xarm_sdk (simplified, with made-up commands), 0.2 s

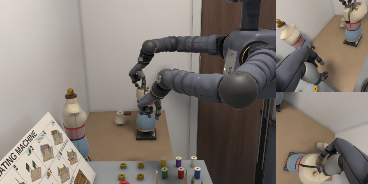R 517 -204 300, -24 -13 -96, 91 -38 -17, 2, tips 15 32 124, 17 55 126, 6 44 67, -10 42 59, -21 41 54. L 460 121 262, -15 -21 -97, -82 57 0, 10, tips 14 -29 124, 15 -65 126, 6 -44 74, -10 -40 66, -21 -39 60. Base. Camera 488 1152 680, 3 -96 -29, -100 -2 -3
right.set_servo_cartesian([517.4, -204.4, 300.3, -169.9, 12.0, 69.5])
right.set_gripper_position(19)
right.move_thumb(15.2, 32.3, 124.1)
right.move_index(16.6, 55.4, 126.0)
right.move_middle(6.3, 43.7, 67.1)
right.move_ring(-9.8, 41.8, 59.3)
right.move_little(-21.2, 40.7, 53.6)
left.set_servo_cartesian([460.1, 121.0, 262.3, 179.8, -14.9, -124.9])
left.set_gripper_position(93)
left.move_thumb(14.4, -29.1, 124.4)
left.move_index(14.9, -65.5, 125.8)
left.move_middle(6.5, -43.7, 73.8)
left.move_ring(-9.9, -40.4, 66.0)
left.move_little(-21.1, -39.3, 59.8)
base.move(0.0, 0.0, 0.0)

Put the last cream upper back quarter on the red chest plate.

right.set_servo_cartesian([514.1, -207.5, 299.6, -170.1, 11.9, 70.9])
right.set_gripper_position(0)
right.move_thumb(15.4, 36.6, 122.9)
right.move_index(17.2, 50.6, 124.6)
right.move_middle(6.3, 43.7, 67.2)
right.move_ring(-9.8, 40.8, 60.3)
right.move_little(-21.2, 39.7, 54.7)
left.set_servo_cartesian([460.0, 120.9, 262.4, 179.8, -14.9, -124.9])
left.set_gripper_position(92)
left.move_thumb(14.5, -29.4, 124.4)
left.move_index(14.7, -65.2, 125.7)
left.move_middle(6.3, -44.0, 73.7)
left.move_ring(-9.9, -40.5, 65.8)
left.move_little(-21.7, -39.1, 59.1)
base.move(0.1, 0.0, 0.0)
